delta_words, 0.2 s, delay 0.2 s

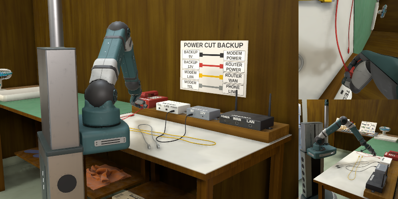R -29 378 1879, 65 65 40, -63 16 76, 1, tips 18 35 106, 19 56 108, 6 45 64. Base. Camera 453, 0 17 99, 100 1 0

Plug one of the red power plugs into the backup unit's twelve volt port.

R right 69 up 11 near 94 tipnear 13 ccw 1 tipright 6 close 1t501507497i501493496m500500498 B500500500
